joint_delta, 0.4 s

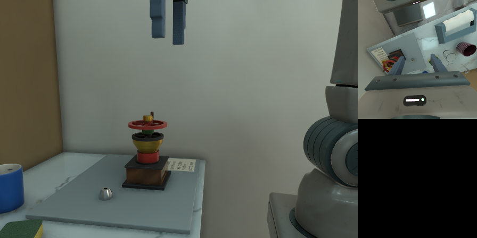R joints -11 -8 4 97 1 91 23, 381 87 391, 0 0 -100, 15 99 0, 70. Torso joints 488. Camera 258 504 316, 24 -96 -17, -97 -25 1

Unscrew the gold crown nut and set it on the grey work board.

R565528481471497501826472
